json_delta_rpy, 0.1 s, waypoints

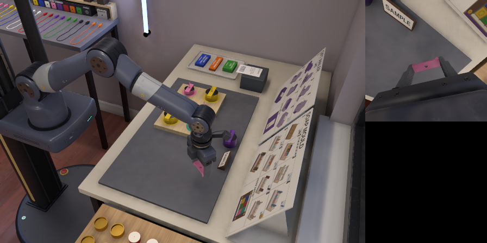R 692 11 87, 2 1 -100, 78 -62 0, 65. Base. Camera 921 -698 971, -29 68 -67, 92 39 0

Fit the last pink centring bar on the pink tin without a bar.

{"arm": {"position": {"x": -23.0, "y": 71.0, "z": 13.7}, "rotation": {"roll": 0.4, "pitch": 0.2, "yaw": -10.1}, "grip": 0.55}, "base": {"forward": 0.4, "left": -0.5, "turn_left": 0.0}}
